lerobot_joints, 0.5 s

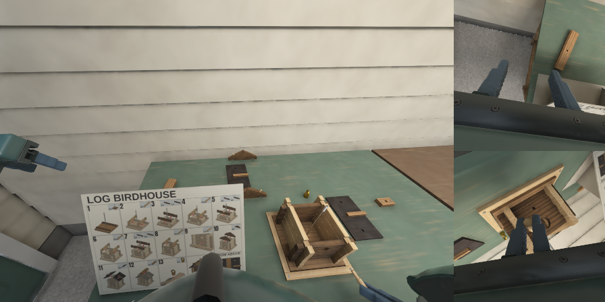R joints 46 112 -131 123 49 41 19, 165 -361 89, 70 48 -53, -28 87 41, 11. L joints 105 91 -88 117 -94 80 26, 427 424 328, 47 -1 -88, -2 -100 0, 63. Torso joints 501. Base. Head -5 38. Camera 115 -7 592, 78 -7 -62, -9 -100 0
{"right_j1.pos": 45.9, "right_j2.pos": 112.1, "right_j3.pos": -130.8, "right_j4.pos": 123.0, "right_j5.pos": 48.8, "right_j6.pos": 40.7, "right_j7.pos": 19.2, "right_grip.pos": 10, "left_j1.pos": 105.2, "left_j2.pos": 90.9, "left_j3.pos": -88.3, "left_j4.pos": 117.1, "left_j5.pos": -94.5, "left_j6.pos": 80.1, "left_j7.pos": 25.8, "left_grip.pos": 57, "t1.pos": 501.2, "forward.pos": 0.0, "left.pos": 0.0, "turn_left.pos": 0.0, "pan.pos": -5.0, "tilt.pos": 38.1}

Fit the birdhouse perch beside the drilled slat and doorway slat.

{"right_j1.pos": 36.0, "right_j2.pos": 93.4, "right_j3.pos": -124.5, "right_j4.pos": 120.8, "right_j5.pos": 69.4, "right_j6.pos": 45.2, "right_j7.pos": 27.4, "right_grip.pos": 0, "left_j1.pos": 105.2, "left_j2.pos": 90.9, "left_j3.pos": -88.3, "left_j4.pos": 117.1, "left_j5.pos": -94.5, "left_j6.pos": 80.0, "left_j7.pos": 25.8, "left_grip.pos": 57, "t1.pos": 501.2, "forward.pos": 0.0, "left.pos": -0.1, "turn_left.pos": 0.0, "pan.pos": -5.0, "tilt.pos": 38.1}
